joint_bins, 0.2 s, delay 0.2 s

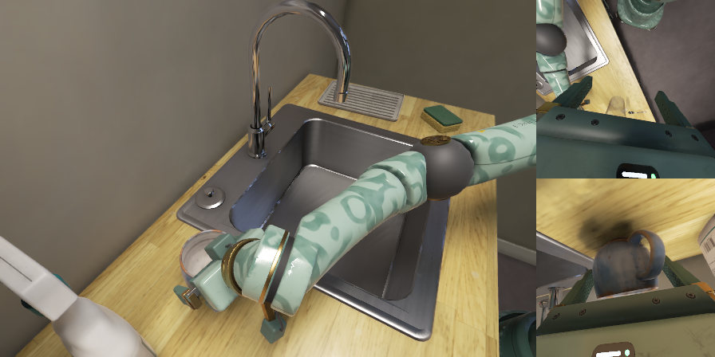R joints 88 17 -63 38 56 -105 114, 732 -364 218, 31 -59 -74, 89 46 1, 110. L joints 151 -7 -99 56 -88 133 -163, 406 -69 539, 0 0 -100, 0 100 0, 110. Torso joints 278. Camera 735 -107 649, -27 -66 -70, -93 38 0

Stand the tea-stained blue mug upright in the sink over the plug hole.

128 129 128 130 129 127 129 134 128 128 128 128 128 128 128 255 128
